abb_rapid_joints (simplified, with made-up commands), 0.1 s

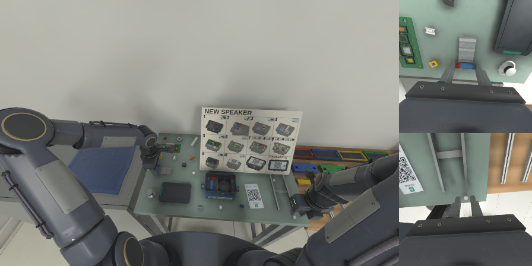R joints -18 17 -57 133 -5 25 -32, 268 -353 41, 0 0 -100, 0 -100 0, 23. L joints 28 38 32 111 -55 50 -50, 430 231 28, 0 0 -100, -100 0 0, 48. Torso joints 532. Base. Camera 52 5 695, 68 4 -73, 7 -100 0
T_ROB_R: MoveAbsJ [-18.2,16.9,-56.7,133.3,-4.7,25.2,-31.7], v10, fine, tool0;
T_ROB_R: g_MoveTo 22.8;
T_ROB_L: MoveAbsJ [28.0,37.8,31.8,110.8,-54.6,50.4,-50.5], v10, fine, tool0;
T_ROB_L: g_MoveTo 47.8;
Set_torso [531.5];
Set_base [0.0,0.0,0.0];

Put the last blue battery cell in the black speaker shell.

T_ROB_L: MoveAbsJ [28.1,36.8,32.5,110.7,-53.6,51.3,-51.1], v40, fine, tool0;
T_ROB_L: g_MoveTo 37.8;
